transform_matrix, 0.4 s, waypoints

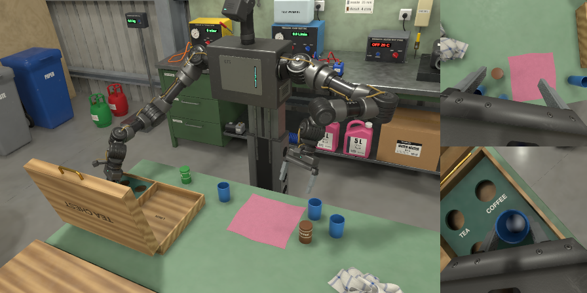R 663 -456 66, 40 -18 -90, -42 -91 0, 55. L 462 403 259, 41 -12 -90, -27 -96 0, 110. Base. Camera 1472 812 1102, -69 -50 -52, -54 84 -9
right matrix: 0.816 -0.419 0.399 0.663 -0.377 -0.908 -0.182 -0.456 0.438 -0.002 -0.899 0.066; gripper: 0.055
left matrix: 0.871 -0.266 0.413 0.462 -0.238 -0.964 -0.118 0.403 0.429 0.005 -0.903 0.259; gripper: 0.110
base: 0.000 0.000 0.000

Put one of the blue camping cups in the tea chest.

right matrix: 0.817 -0.418 0.397 0.663 -0.379 -0.908 -0.178 -0.457 0.435 -0.005 -0.901 0.064; gripper: 0.069
left matrix: 0.871 -0.266 0.413 0.462 -0.238 -0.964 -0.119 0.404 0.429 0.005 -0.903 0.259
